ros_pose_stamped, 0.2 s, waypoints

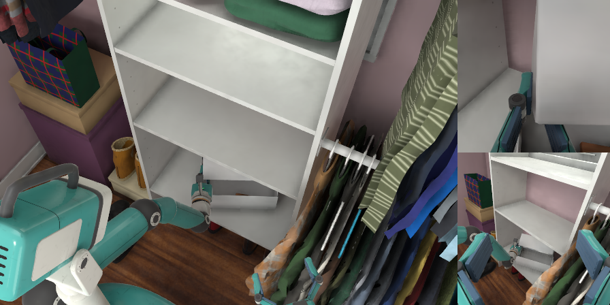R 307 -262 1032, 74 67 -7, 67 -73 15, 96. L 731 177 462, 89 43 -17, 44 -90 2, 2. Camera -43 -317 1937, 50 25 -83, 47 -88 1
right_pose: {position: {x: 0.3075, y: -0.2620, z: 1.0316}, orientation: {x: -0.661, y: -0.315, z: -0.653, w: 0.195}}
right_gripper: {position: 0.0960}
left_pose: {position: {x: 0.7312, y: 0.1768, z: 0.4619}, orientation: {x: -0.743, y: -0.176, z: -0.630, w: 0.138}}
left_gripper: {position: 0.0022}

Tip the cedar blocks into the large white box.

right_pose: {position: {x: 0.3072, y: -0.2620, z: 1.0316}, orientation: {x: -0.660, y: -0.315, z: -0.653, w: 0.195}}
left_pose: {position: {x: 0.7305, y: 0.1768, z: 0.4611}, orientation: {x: -0.743, y: -0.177, z: -0.631, w: 0.137}}
left_gripper: {position: 0.0001}
